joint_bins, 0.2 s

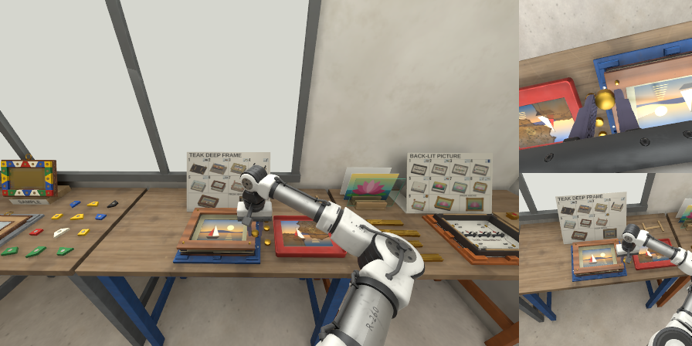R joints 51 88 -81 109 91 -100 -123, 710 21 117, -1 0 -100, -2 100 0, 26. Torso joints 673. Base. Camera 260 1 626, 86 1 -51, 1 -100 0

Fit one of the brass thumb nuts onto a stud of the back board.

121 129 128 126 129 128 49 48 123 128 128 128
